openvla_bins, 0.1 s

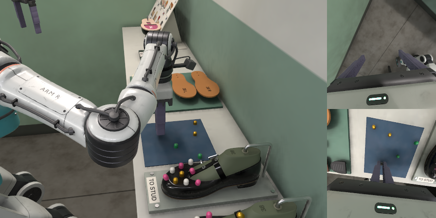R -10 58 813, 0 84 55, 16 54 -83, 10. L -620 -379 1287, 0 84 55, 77 35 -54, 128. Camera 522, 0 -84 -55

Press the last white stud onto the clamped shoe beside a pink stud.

132 128 116 128 132 122 0 128 128 128 128 128 128 255
